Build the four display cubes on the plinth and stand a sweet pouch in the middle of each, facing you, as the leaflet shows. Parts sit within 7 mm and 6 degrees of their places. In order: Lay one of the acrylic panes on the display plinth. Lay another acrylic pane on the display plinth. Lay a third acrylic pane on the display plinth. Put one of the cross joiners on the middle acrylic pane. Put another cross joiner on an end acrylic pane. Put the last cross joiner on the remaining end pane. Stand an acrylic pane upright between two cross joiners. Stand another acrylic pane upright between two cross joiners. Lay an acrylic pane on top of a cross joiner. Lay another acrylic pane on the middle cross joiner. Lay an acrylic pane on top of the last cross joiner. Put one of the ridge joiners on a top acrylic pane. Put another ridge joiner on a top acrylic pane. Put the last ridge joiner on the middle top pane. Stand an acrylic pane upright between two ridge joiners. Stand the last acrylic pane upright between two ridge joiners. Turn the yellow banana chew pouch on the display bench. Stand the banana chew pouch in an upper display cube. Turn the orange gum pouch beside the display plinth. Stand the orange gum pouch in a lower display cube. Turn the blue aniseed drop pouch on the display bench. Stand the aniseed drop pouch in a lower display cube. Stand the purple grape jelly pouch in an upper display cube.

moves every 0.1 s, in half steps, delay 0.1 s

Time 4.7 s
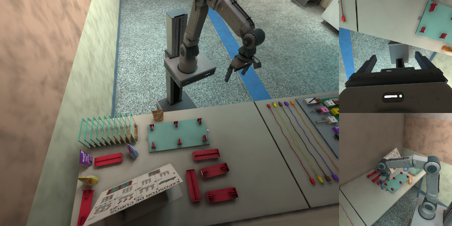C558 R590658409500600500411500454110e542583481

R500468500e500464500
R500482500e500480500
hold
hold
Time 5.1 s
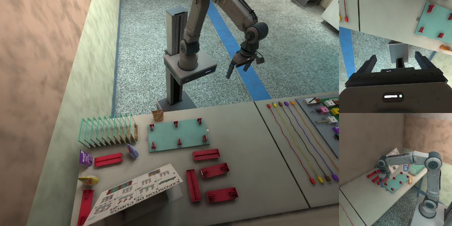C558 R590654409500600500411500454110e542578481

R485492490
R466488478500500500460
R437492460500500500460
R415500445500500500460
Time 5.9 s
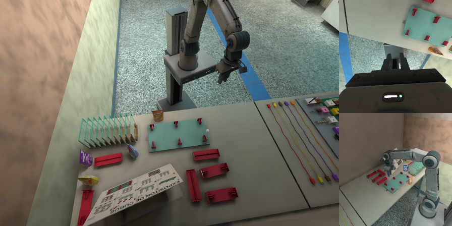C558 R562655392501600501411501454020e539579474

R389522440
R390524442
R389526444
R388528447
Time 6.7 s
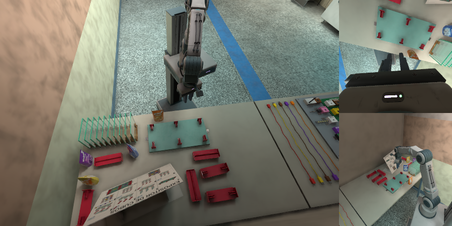C558 R519666370501600501411501454020e530585456

R383534466497506502500
R384534468494510501500
R382536472493514500500
R380538477490516499500
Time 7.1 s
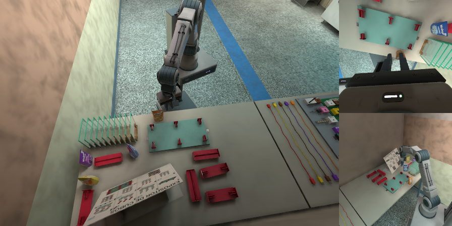C558 R494673363501600498409500458020e522592446

R381540482490518499500
R381542486489518497500
R381544491489518497500
R381546495489520497500
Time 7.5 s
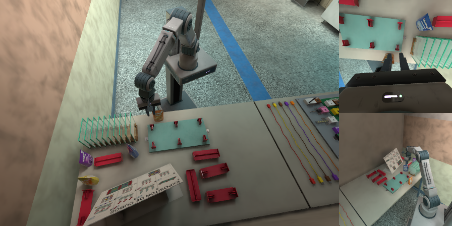C558 R469682359502600491405499470020e510599440

R386548499490518499500
R390552502492516498500
R404552503494512497500
R426550504495508499500
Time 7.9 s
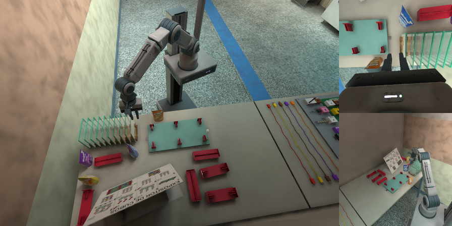C558 R446692359503599485402500482020e497608436

R457544502496504500500
R484538500498502501500
R497522499
R500510500
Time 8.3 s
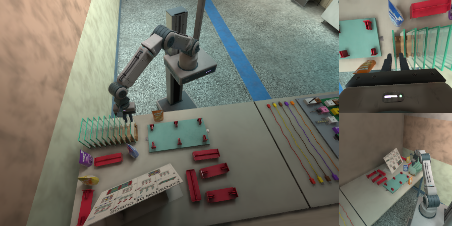C558 R438701359503598483401500485020e490615434

hold
hold
hold
R503514498
R503530498
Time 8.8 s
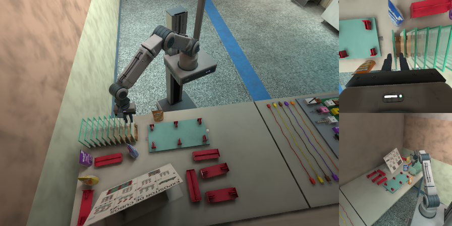C558 R438702359502598483401500485020e489615434

R503542498
R502544499
R503538501
R500528500
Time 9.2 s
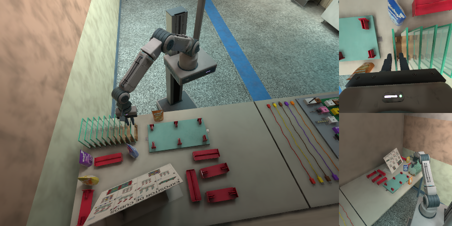C558 R438710359502599483401500485020e489618432

R500516500
hold
hold
R500498500500500500480
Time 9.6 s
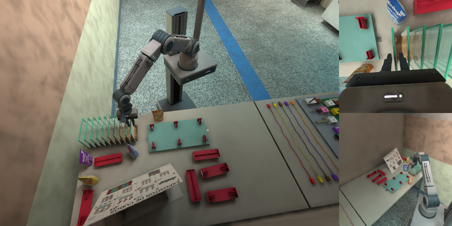C558 R438713359502598483401500485020e488619431

hold
hold
hold
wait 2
R500476500
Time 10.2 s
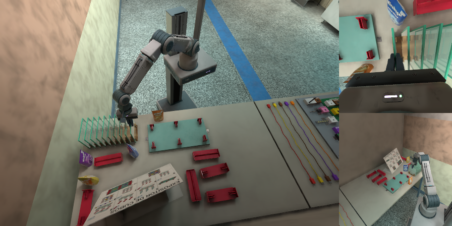C558 R438713359503598483401500485003e488619431

R500450500
R502430499
R506430499
R523442489
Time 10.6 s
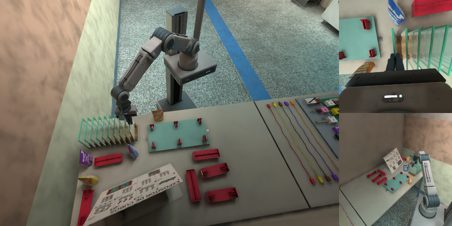C558 R438705359502598483401500485003e489616433

R546456476
R578466459
R601470450
R615476451
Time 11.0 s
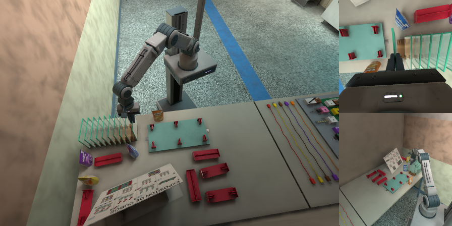C558 R450694353502598483401500485003e498611432

R621482457
R623484465
R627488475
R627490488
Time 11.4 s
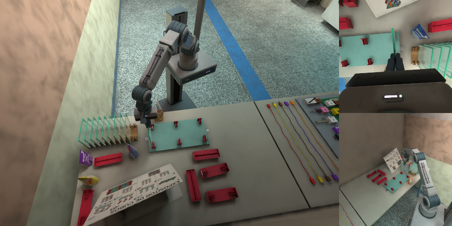C558 R475690345502598483401500485003e512606431

R628494497
R629494506
R629496515
R628498525
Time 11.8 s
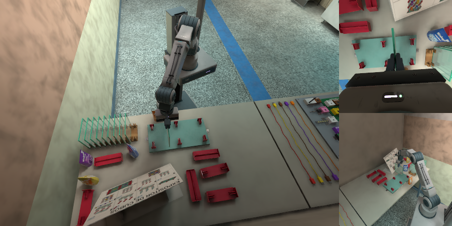C558 R498689344502598483401500485003e521601434

R625502531
R623504537
R623506540
R620510543
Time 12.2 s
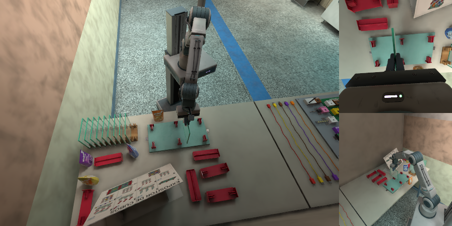C558 R528690352502598483401500485003e536594442

R612516546
R593522541
R568524530
R537532516501502497500
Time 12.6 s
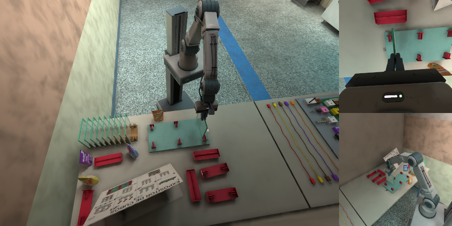C558 R548693360502598483401499485003e543591446

R513534506
R501524502
hold
hold
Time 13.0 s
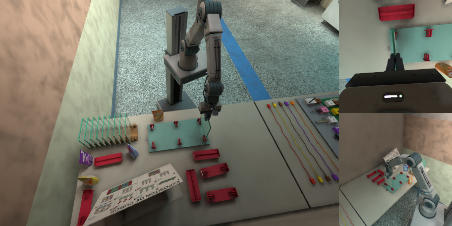C558 R552699362503599483401501486003e545593445

hold
hold
R500502500
R501504502
R501506502
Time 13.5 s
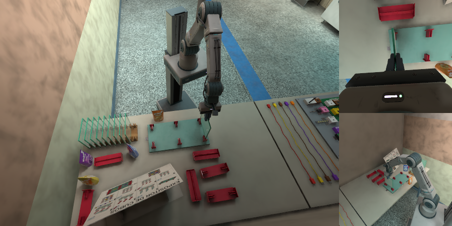C558 R552699362503599483401501486003e545593445

R501506502
R500506500
R498508501
R498510501
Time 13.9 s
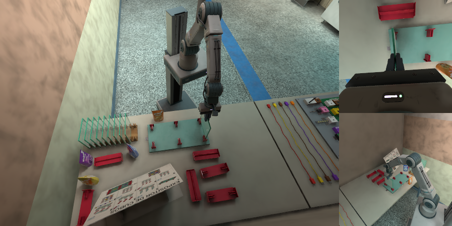C558 R553701362503599483401501486003e545593444

R500512500
R500512500
R500512500
R500512500
